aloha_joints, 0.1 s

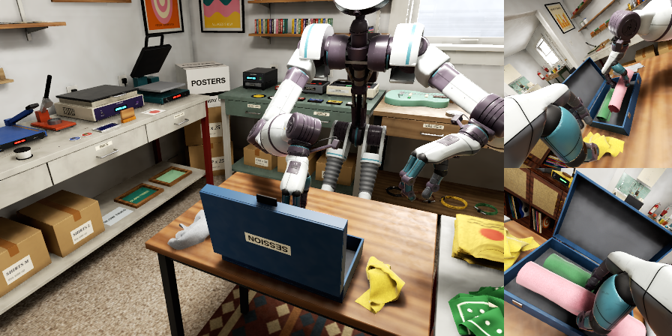R joints 70 12 -41 88 18 -89 43, 837 14 910, -6 5 -100, 100 -4 -6, 33, tips 21 26 154, 30 79 155, 5 81 155. L joints 64 52 -26 96 83 -66 -25, 781 316 1025, 16 -16 -97, -66 72 -23, 40, tips 22 -28 153, 30 -88 155, 6 -89 155. Torso joints 475. Base. Camera 1655 294 1456, -80 -42 -42, -45 89 -2
[1.125, 0.905, -0.461, 1.673, 1.448, -1.148, -0.444, 0.34, 0.022, -0.028, 0.153, 0.030, -0.088, 0.155, 0.006, -0.089, 0.155, 1.224, 0.207, -0.721, 1.529, 0.320, -1.556, 0.751, 0.28, 0.021, 0.026, 0.154, 0.030, 0.079, 0.155, 0.005, 0.081, 0.155, 0.475, 0.000, 0.000, 0.000]

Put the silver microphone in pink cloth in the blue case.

[1.125, 0.905, -0.448, 1.659, 1.449, -1.132, -0.446, 0.34, 0.022, -0.027, 0.153, 0.030, -0.088, 0.155, 0.006, -0.089, 0.155, 1.243, 0.189, -0.720, 1.482, 0.313, -1.527, 0.743, 0.15, 0.023, 0.054, 0.147, 0.030, 0.063, 0.150, 0.006, 0.070, 0.151, 0.475, 0.000, 0.000, 0.000]
